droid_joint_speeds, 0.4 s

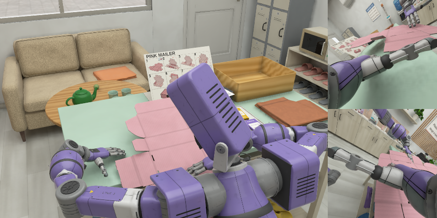R joints 117 70 -92 139 84 -42 -8, 374 -92 786, 4 11 -99, 26 96 11, 96, tips 122 1 31, 27 141 99, 4 153 102, -17 143 100. L joints 110 58 -76 68 130 -66 -74, 604 284 791, 8 -23 -97, -33 91 -24, 96, tips 122 -1 31, 26 -141 99, 4 -151 105, -17 -143 99. Torso joints 255. Base. Camera -485 450 1679, 81 -32 -48, -37 -93 -1

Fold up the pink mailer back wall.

[0.00, 0.00, 0.00, 0.00, 0.00, 0.00, 0.00, 0.00, 0.000, 0.000, 0.000, 0.000, 0.000, 0.000, 0.000, -0.003, 0.001, -0.002, 0.000, -0.002, -0.05, -0.26, 0.08, -0.21, 0.06, -0.14, -0.18, 0.00, 0.000, 0.000, 0.000, 0.000, 0.000, 0.000, 0.000, 0.000, 0.000, 0.000, 0.000, 0.000, 0.000, 0.000, 0.000, 0.000]
